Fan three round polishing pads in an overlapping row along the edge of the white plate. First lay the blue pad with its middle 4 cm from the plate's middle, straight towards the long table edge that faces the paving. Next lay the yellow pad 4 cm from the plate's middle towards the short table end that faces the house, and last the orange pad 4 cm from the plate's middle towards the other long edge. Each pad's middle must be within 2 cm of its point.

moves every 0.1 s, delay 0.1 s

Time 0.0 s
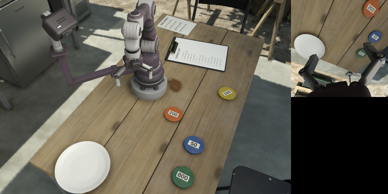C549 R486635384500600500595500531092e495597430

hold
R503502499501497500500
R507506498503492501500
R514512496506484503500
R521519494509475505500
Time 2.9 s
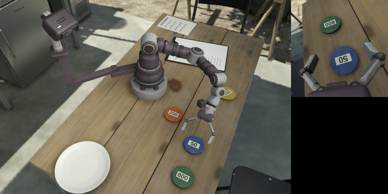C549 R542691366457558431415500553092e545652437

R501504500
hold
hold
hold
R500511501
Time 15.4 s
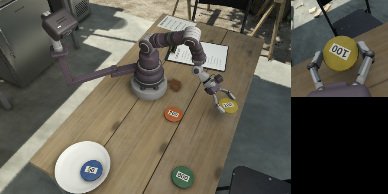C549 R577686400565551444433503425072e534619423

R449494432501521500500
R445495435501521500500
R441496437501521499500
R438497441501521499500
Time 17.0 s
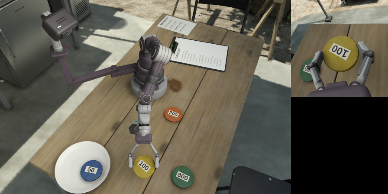C549 R491684334499553415401508506072e507623402

R415508493500519499500
R415510497500519499500
R416514502500519499500
R419517506500519499500
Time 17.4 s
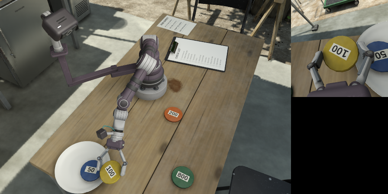C549 R463686331482554418404510527072e494631399

R429521508500517499500
R442524509500514499500
R462524507
R479522505499506500500
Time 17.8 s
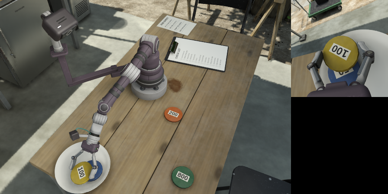C549 R439692333468555423411510544072e480642401

R491517502499503500500
R497512500500502500515
R499507500500500500500
R500504500
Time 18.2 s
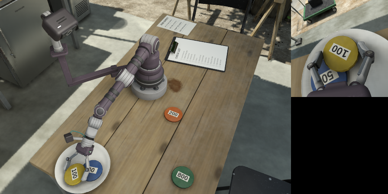C549 R434698334464554424413511549072e476651403

R500502500
hold
hold
hold
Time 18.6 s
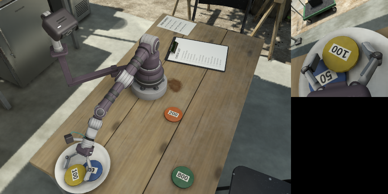C549 R433699334465554424413511548087e475652404

hold
hold
R502490500500500500505
R505479500
R517471502500501500500
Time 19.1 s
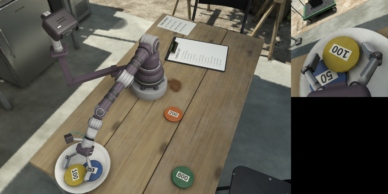C549 R434698334465554424413511548088e475652404

R530469504501502500500
R545470507501502501500e544447490
R559474512501503501500e551448497
R570480517501503501500
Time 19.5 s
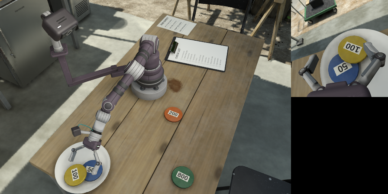C549 R443688335463555425414510550092e485637399

R576486523502504501500
R577490527502504501500
R576494532502504501500
R575496536502504501500
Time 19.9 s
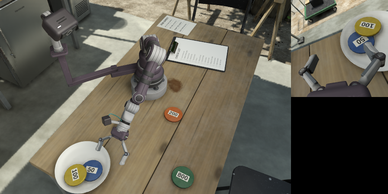C549 R467683343459555428416508554092e504623402

R572498540502504502500
R569500544502504502500
R566501549501504502500
R563503553501505501500
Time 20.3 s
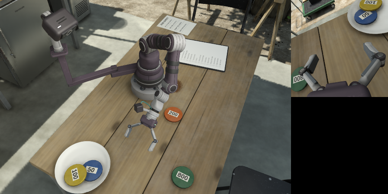C549 R491683356455556431418506558092e519617411

R559504557501505501500
R555507560502505501500
R550509564502505502500
R544512567502506502500
